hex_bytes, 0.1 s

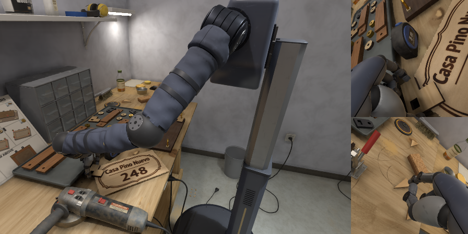R 64 422 1324, 0 100 0, -97 0 25, 0, tips 33 78 94, 29 109 122, 5 40 64, -10 38 59, -22 37 54. L -317 562 624, 0 100 0, -7 0 -100, 38, tips 15 -10 124, 15 -83 125, 6 -43 67, -10 -40 60, -21 -40 54. Base. Camera 586, 2 45 90, 100 -4 0

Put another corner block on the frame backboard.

800800800800800800FFF8008008008008008008008008008008008008008008007FF7FF7D2800800800C1A8008008008008008008008007EE8008008007FE7F87F2800800800
